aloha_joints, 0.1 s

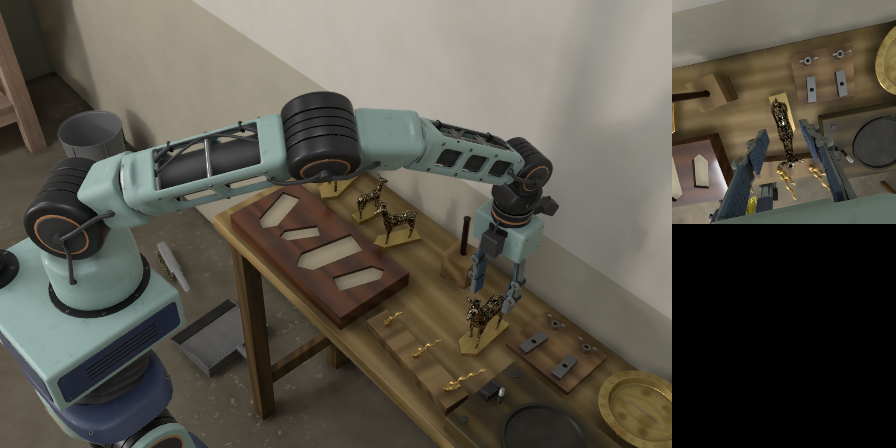R joints 52 64 31 62 -32 62 -18, 546 -383 132, -1 0 -100, -4 -100 0, 55. Torso joints 451. Base. Camera -243 -759 1081, 52 50 -69, 69 -72 0
[0.899, 1.123, 0.540, 1.082, -0.562, 1.077, -0.317, 0.40, 0.451, 0.000, 0.000, 0.000]

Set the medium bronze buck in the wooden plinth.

[0.890, 1.164, 0.521, 1.085, -0.571, 1.028, -0.310, 0.40, 0.451, 0.000, 0.000, 0.000]
